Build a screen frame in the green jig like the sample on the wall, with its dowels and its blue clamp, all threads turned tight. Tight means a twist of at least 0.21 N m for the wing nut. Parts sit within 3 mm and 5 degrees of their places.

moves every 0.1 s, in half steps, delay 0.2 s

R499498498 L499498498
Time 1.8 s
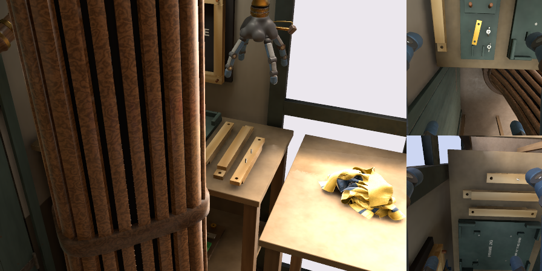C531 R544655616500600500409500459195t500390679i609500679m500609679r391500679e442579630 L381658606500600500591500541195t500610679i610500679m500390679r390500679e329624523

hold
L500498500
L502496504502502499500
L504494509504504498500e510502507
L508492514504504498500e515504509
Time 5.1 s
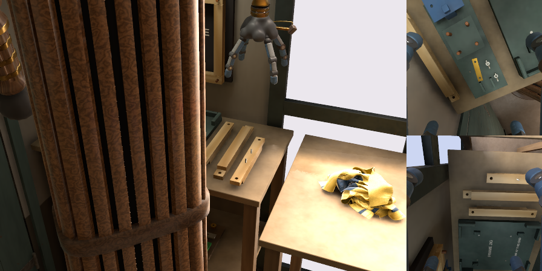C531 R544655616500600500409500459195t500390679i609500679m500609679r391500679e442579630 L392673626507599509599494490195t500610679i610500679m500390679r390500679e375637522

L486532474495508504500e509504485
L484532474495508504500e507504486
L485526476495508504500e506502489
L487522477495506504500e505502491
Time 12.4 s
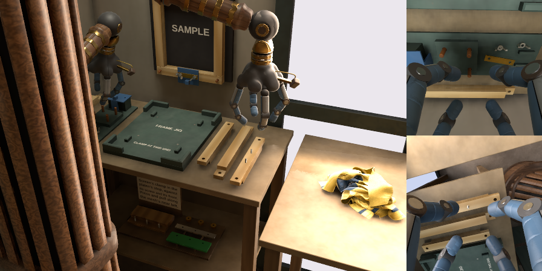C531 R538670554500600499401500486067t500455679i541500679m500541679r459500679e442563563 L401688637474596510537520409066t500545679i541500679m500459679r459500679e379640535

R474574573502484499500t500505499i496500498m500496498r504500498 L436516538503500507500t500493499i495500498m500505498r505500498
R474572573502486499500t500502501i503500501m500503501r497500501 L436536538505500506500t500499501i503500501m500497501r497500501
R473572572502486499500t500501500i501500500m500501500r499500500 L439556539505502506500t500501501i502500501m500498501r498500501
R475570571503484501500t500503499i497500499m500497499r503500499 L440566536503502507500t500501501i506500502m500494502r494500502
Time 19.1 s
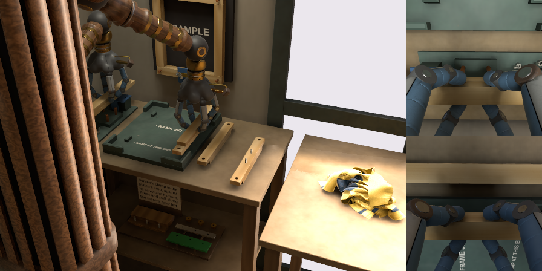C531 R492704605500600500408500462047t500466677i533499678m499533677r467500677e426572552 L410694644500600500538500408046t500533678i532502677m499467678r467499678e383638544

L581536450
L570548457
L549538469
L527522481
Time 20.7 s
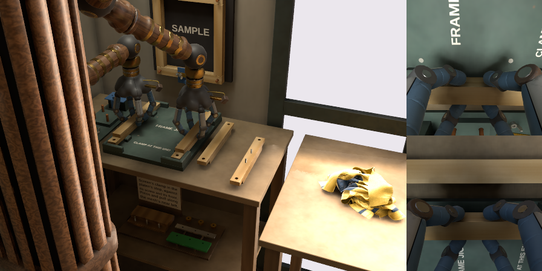C531 R491712605500600500407499462047t500466677i533499678m499533677r467501677e428577551 L434711630500600499538499408046t500532677i532501677m499467677r467498677e384639538

Rt500499500i501500500m500501500r499500500 L499500498t500501500i501500500m500499500r500501500
Rt500498500i501500500 Lt500501500i502500500r499501500
R503500497t500498500i502500500m501502500r498499500 Lt500502500i502499500m501498500r498501500
R503500497t500498500i503501500m501503500r498499500 Lt500502500i503499500m501497500r497501500
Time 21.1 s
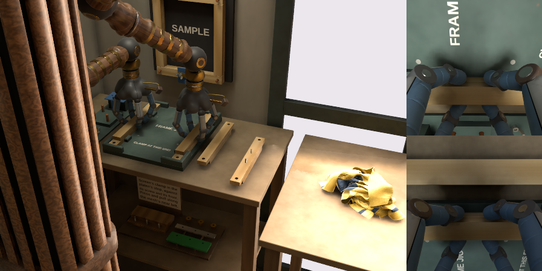C531 R491713606500600500407500462049t500465677i534498677m498534677r466501677e430578551 L434713630500600500538499408048t500534678i533502677m498466677r466498677e384639538

Rt500496500i505501500m501504500r496499500 Lt500505500i506499500m501494500r494501500
Ri504501500m501504500r496499500 Lt500507501i508498501m501494501r493501501
Rt500499500i502500500m500502500r498499500 L501498497r495501501
Rt500499501i502500501m500502501r497500501 Lm501497501
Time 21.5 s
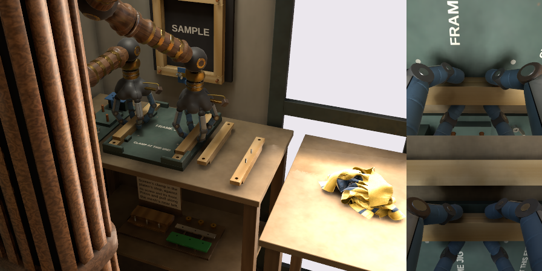C531 R491714605500600500407500462056t500461677i538499677m499537677r463501677e430578551 L434714630500600500538499408056t500538678i537502677m499462677r462499677e384639538

Rt500499501i503500501m500503501
Rt500498501m501503501r497500501
Rt500498501 L501500497
Ri501501501 Lr499500501
hold
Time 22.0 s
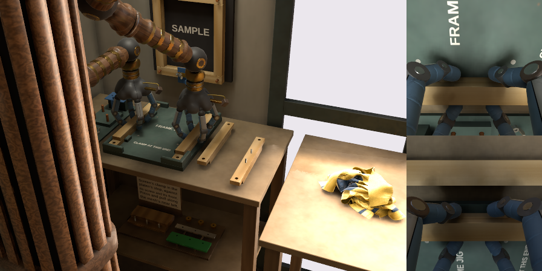C531 R491714605500600500407500462062t500459678i541499678m500541678r459500678e430578551 L434714630500600500538499408065t500543679i542500678m500458678r459500678e384639538

Rr499500500
Rm500501501
R501494497 L501494497
R501486497 L501488497
R502470495 L501472497500502500500
R506452493 L499454498
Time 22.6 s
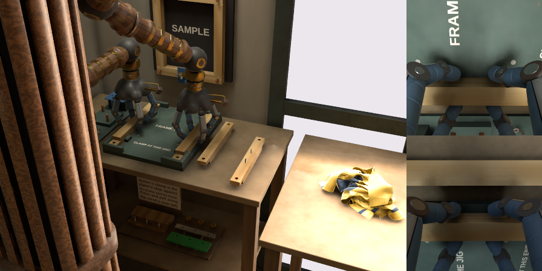C531 R491713605500600500407500462064t500458679i542500679m500542679r458500678e430578551 L434713630500600500538499408065t500543679i542500678m500458678r457500679e384639538

R522452481 L491450500501514502500
R544470462498500501500 L477460502501536502500
R564486447t500501500i499500500m500498500r501500501 L466474507500556500500t500494500i496500501m500504501r506500500
R576496439500500500500e527514507 L457488511500570500500t500489500i490500501m500510501r512500500
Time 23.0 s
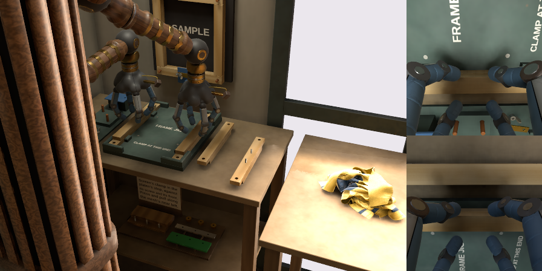C531 R493705604500600500407500462065t500458679i542500679m500542679r458500679e426573552 L433705630500600500534500406065t500543679i542500678m500458678r457500679e384639538

R578500436r501500500e531520506 L450498512500578500500t500488500i489500500m500511500r513500500
R575500437e534520507 L450500510500580500500t500488500i487500500m500513500r513500500
R573498438 L450498510501580502500t500489500i487500500m500513500r512500500
R573498438 L450496510501580502500t500495498i493500497m500508497r508500497
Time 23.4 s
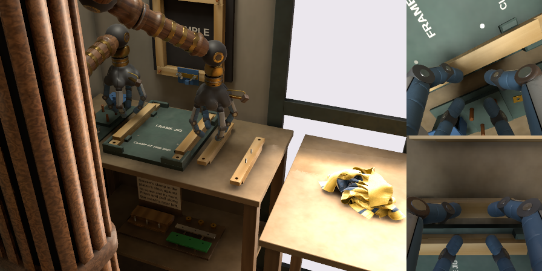C531 R509704591499600500407499462062t500459679i541500679m500541679r459500679e431574554 L424702632501600500484500401048t500533679i535500679m500466679r467500679e381639537

R574500440 L450498512501580502500t500498500i498500499m500503499r503500499
R574500440 L452498511501578502500t500499500i497500499m500503499r503500499
R570502442 L456498509501572502500t500489496i485500494m500515494r515500493
R549510458 L469498505501550502500t500499501i500500501m500500501r501500501
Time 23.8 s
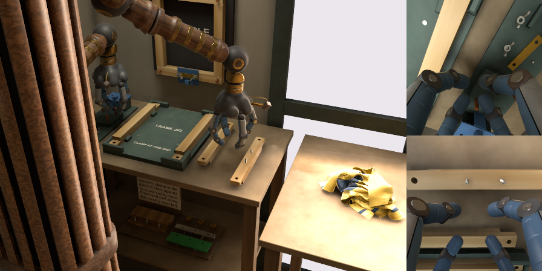C531 R525703578499600500407499462062t500459679i541500679m500540679r459500679e439578556 L413702635501600500430500429028t500524678i524500677m500477677r478500678e379640536

R524514476502500499500 L485500500500526500500t500498499i499500499m500502499r502500499
R510510489 L493498499500510500500t500493496i491500495m500509495r509500495
L497498497t500502501i502500502m500497502r496500502
hold
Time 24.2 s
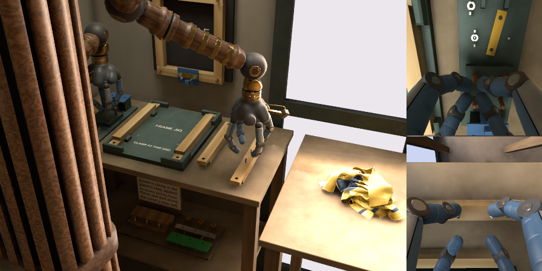C531 R535705570499600500407499462062t500459679i541500679m500540679r459500679e447582556 L406702637500600500408500461019t500520678i520500677m500481677r483500677e378640536

hold
R501510497 Lt500502501
R501522497
R500536496
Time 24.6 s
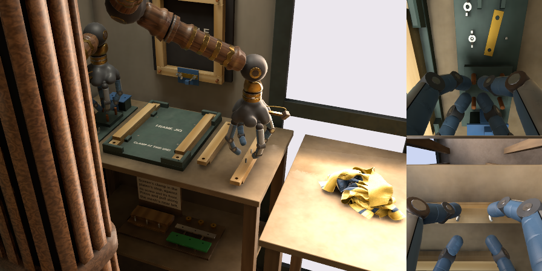C531 R536706569500600500407500462062t500459679i541500679m500540679r459500679e447583556 L405702637500600500407500462022t500521679i521500678m500480678r480500678e378640536

R498546496t500503500i497500500m500496500r503500500e516530486
R500540496t500509500i491500500m500494500r508500500e513528485
R501524497t500511500i489500500r511500500
R501510497t500505500i494500500m500494500r505500500
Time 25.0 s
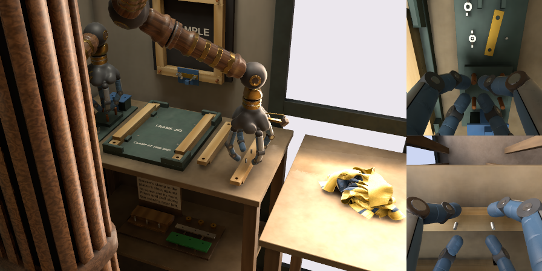C531 R536714569500600500407500462061t500460679i541500679m500540679r459500679e449587554 L405702637500600500407500462023t500522679i522500679m500479679r479500679e378640536

R499504498i498500499m500497499
Rt500503498i495501497m501492497r506498497
Rt500507496i490501495m501489495r510497495
R501498497t500508496i489502495m501488495r512497495
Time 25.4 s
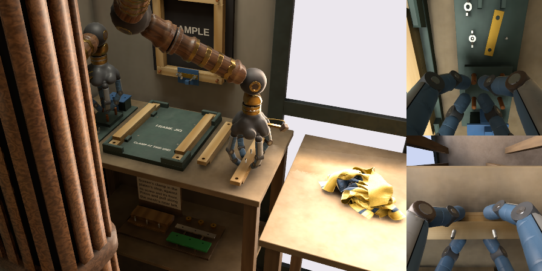C531 R536717569500600500407500462049t500467679i534499680m499535680r465502680e451589553 L405702637500600500407500462023t500522679i522500679m500479679r479500679e378639536

R501490497
R499480498i490503496m503490496 L501500497
R493458499500504500500r511496495 L501510497
R485438500500510500500 L501522497
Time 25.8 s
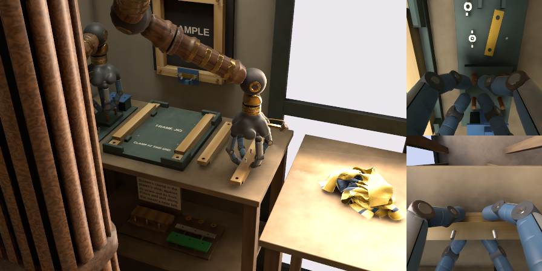C531 R536717569500600500407500462045t500468678i532499678m498533678r466502678e450589553 L405702637500600500407500462023t500522679i522500679m500479679r479500679e378640536

R464436503500518500500 L501528497
R443450506498528501500 L499530498t500497500i498500500m500503500r503500500
R433470507498534501500 L499520498t500495500i495500500m500505500r505500500
R431488507498536501500i491504496m504490496r511495495 L501510497t500495500m500505500
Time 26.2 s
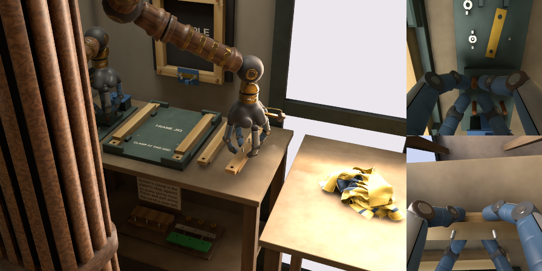C531 R532705570500600501405500470045t500468678i532499678m498533678r467502678e444580556 L406707637500600500407500462023t500522679i522500679m500479679r479500679e378640536

R431498507498536501500 Lt500495500i495500500m500505500r505500500
R429498508500536500500 Lt500495500i495500500m500505500r505500500
R427498509500536500500i491505496m505491496r511494495e460468494 Lt500495500i495500500m500505500r505500500
R429498508498536501500e464472492 Lt500495500i494500500m500506500r506500500
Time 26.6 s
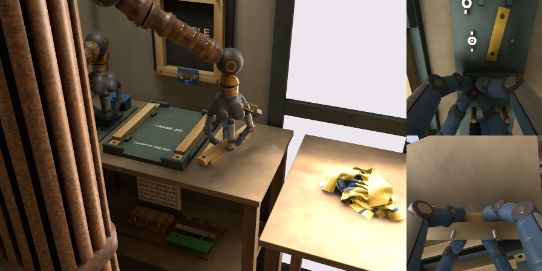C531 R516702572500600500400500496045t500468678i532499678m498533678r467502678e433570557 L405710637500600500407500462013t500516679i517500679m500483679r484500679e378640536

R431498507498534501500e455490479 Lt500500499i494500500m500501500r501500500
R429498508500534500500e441504463 Lt500495497i492500495m500509495r509500495
R428500506500536500500r511493495e445508461 Lt500485490i479500485m500522485r522500485
R429498508501536502500e449506461 Lt500478486i470500477m500532477r532500477
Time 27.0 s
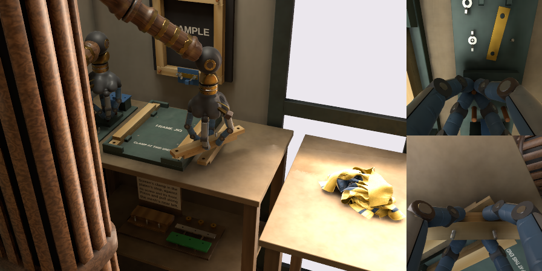C531 R500702575500600500403500524045t500468678i532499678m498533678r467502678e423564554 L406710637500600500407500462007t500513680i513500680m500486681r487500680e378640536

R431498507501536502500e456502465 Lt500483489i476499483m500525483r526500482
R431498507500536500500e456498465 Lr525500483
R430498510500536500500e458496466
R429498508501536502500i491506496m506491496r511492495 Lt500484490
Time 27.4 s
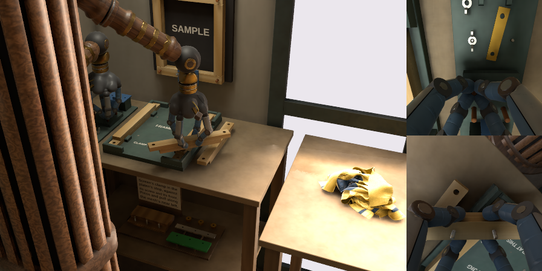C531 R485702576500600500413500550045t500468678i532499678m498533678r467501678e411565545 L405710637500600500407500462004t500511678i512501678m500488679r488500679e378640536

R431498507501536502500e484456503
R429498508500536500500e492452510
R429498508500536500500e495448513
R431498507500536500500
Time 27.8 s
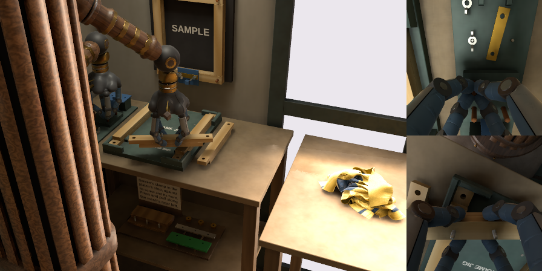C531 R469702579500600500430500572045t500467678i532499678m498532678r467501678e403560540 L405710637500600500407500462004t500511678i512500678m500488679r488500679e378640536

R433498508500534500500e498460510
R439500506501530502500i491507496m507491496e500466509
R458508504501522502500e502488505
R477514502500512500500e503506501
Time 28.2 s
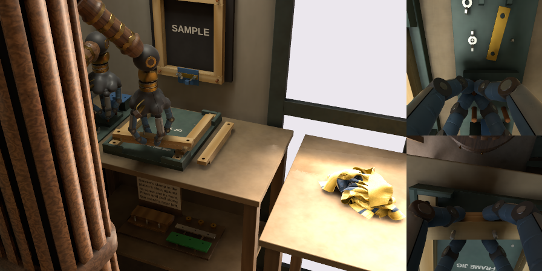C531 R453702581500600500452500588045t500467678i532499678m498532678r467501678e401550542 L406710637500600500407500462004t500511678i512500678m500488679r488500679e378640536

R492508497e503506501
hold
R501498497
hold
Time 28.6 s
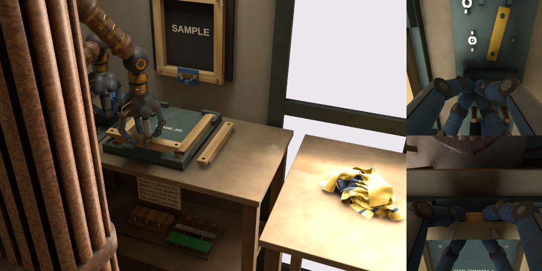C531 R447704582500600500462500593045t500468678i532499678m499533678r467501678e401549542 L406710637500600500407500462004t500511678i512500678m500488679r488500679e378640536

R501500497
R503504497501502502500e501512497
R502510495e499522494
R502516495502500504500e506524499
R503518497502500504500e511522504 Lm499525483
